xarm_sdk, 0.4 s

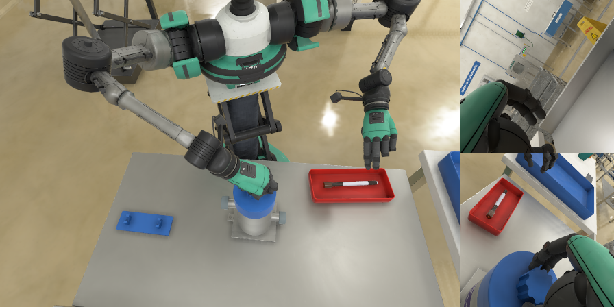R 501 -111 260, -1 0 -100, 37 93 0, 40, tips 11 19 124, 25 72 125, 6 74 125, -10 43 56, -22 41 51. L 516 222 250, 58 0 -82, -68 56 -48, 32, tips 15 -23 125, 24 -70 125, 6 -70 125, -10 -40 66, -22 -39 59. Base. Camera 775 -201 870, -55 8 -83, 26 96 -8
right.set_servo_cartesian([501.0, -111.3, 260.2, 179.9, -0.4, 158.5])
right.set_gripper_position(350)
right.move_thumb(11.5, 18.7, 124.0)
right.move_index(24.6, 72.0, 125.2)
right.move_middle(6.0, 74.3, 125.2)
right.move_ring(-10.5, 42.6, 55.7)
right.move_little(-21.8, 41.4, 50.9)
left.set_servo_cartesian([516.3, 222.4, 250.1, -149.8, 19.0, -118.9])
left.set_gripper_position(284)
left.move_thumb(14.8, -23.2, 124.7)
left.move_index(24.0, -70.4, 125.1)
left.move_middle(6.3, -70.2, 124.9)
left.move_ring(-9.8, -40.2, 65.9)
left.move_little(-21.5, -39.3, 59.5)
base.move(0.0, 0.0, 0.0)

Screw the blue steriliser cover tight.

right.set_servo_cartesian([501.5, -112.4, 261.6, 180.3, 0.0, 188.1])
right.set_gripper_position(487)
right.move_thumb(13.8, 11.4, 124.0)
right.move_index(24.3, 80.9, 125.2)
right.move_middle(6.0, 81.3, 125.2)
right.move_ring(-10.5, 41.6, 59.9)
right.move_little(-21.9, 40.4, 54.0)
left.set_servo_cartesian([515.8, 222.5, 250.6, -149.7, 19.0, -118.9])
left.set_gripper_position(285)
left.move_thumb(14.9, -23.3, 124.7)
left.move_middle(6.3, -70.7, 125.1)
left.move_ring(-9.9, -40.1, 65.3)
left.move_little(-21.5, -38.9, 59.7)
